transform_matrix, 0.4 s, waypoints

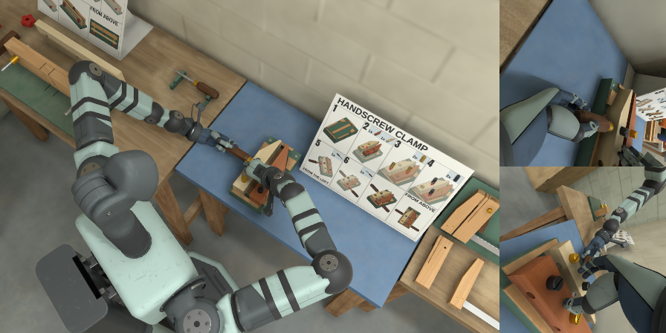R 447 68 940, 32 16 -93, -32 95 5, 48, tips 12 9 105, 20 69 105, 5 70 105, -8 34 55. L 445 204 909, 30 -95 1, -49 -15 86, 20, tips 18 -24 104, 20 -55 105, 5 -59 105, -8 -34 51. Base. Camera 96 -344 2215, 25 32 -91, 80 -61 0
right matrix: -0.892 -0.319 0.319 0.447 -0.281 0.946 0.161 0.068 -0.353 0.054 -0.934 0.940; gripper: 0.048; thumb: 0.012 0.009 0.105; index: 0.020 0.069 0.105; middle: 0.005 0.070 0.105; ring: -0.008 0.034 0.055
left matrix: 0.819 -0.490 0.299 0.445 0.261 -0.146 -0.954 0.204 0.512 0.859 0.008 0.909; gripper: 0.020; thumb: 0.018 -0.024 0.104; index: 0.020 -0.055 0.105; middle: 0.005 -0.059 0.105; ring: -0.008 -0.034 0.051
base: 0.000 0.000 0.000

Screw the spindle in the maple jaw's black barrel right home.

right matrix: -0.893 -0.320 0.315 0.447 -0.281 0.946 0.164 0.066 -0.351 0.058 -0.935 0.935; gripper: 0.047; thumb: 0.017 0.009 0.105; index: 0.020 0.070 0.105; ring: -0.008 0.034 0.056
left matrix: 0.173 -0.937 0.304 0.443 0.060 -0.298 -0.953 0.202 0.983 0.183 0.005 0.907; gripper: 0.009; thumb: 0.013 -0.030 0.102; index: 0.019 -0.053 0.104; middle: 0.005 -0.053 0.103; ring: -0.008 -0.034 0.049
base: 0.000 0.000 -0.001
